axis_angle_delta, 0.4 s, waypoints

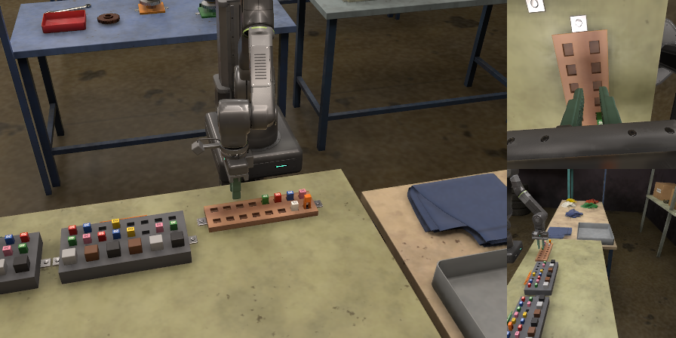R 397 -131 81, -2 1 -100, -100 1 2, 21. Base. Camera 1478 -339 971, -78 18 -60, 23 97 0

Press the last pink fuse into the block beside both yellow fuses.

position: -0.9 16.6 -1.1; rotation: 0.41 -0.91 -0.02 0.7
base: 0.0 0.0 0.0
